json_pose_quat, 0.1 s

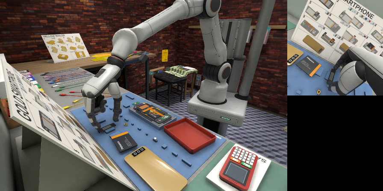R 705 -221 40, 4 12 -99, 96 -28 0, 28, tips 21 32 177, 21 101 178, 9 62 105, -14 57 94, -31 55 85. Base. Camera 1014 154 344, -75 -52 -41, -57 82 -1
{"arm": {"position": [0.705, -0.221, 0.040], "rotation": [0.037, -0.797, -0.601, -0.050], "gripper": 0.028, "thumb": [0.021, 0.032, 0.177], "index": [0.021, 0.101, 0.178], "middle": [0.009, 0.062, 0.105], "ring": [-0.014, 0.057, 0.094], "little": [-0.031, 0.055, 0.085]}, "base": [0.000, 0.000, 0.000]}

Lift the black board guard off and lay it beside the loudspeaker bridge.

{"arm": {"position": [0.704, -0.222, 0.045], "gripper": 0.031, "thumb": [0.021, 0.030, 0.177], "index": [0.021, 0.103, 0.178], "little": [-0.030, 0.055, 0.085]}}
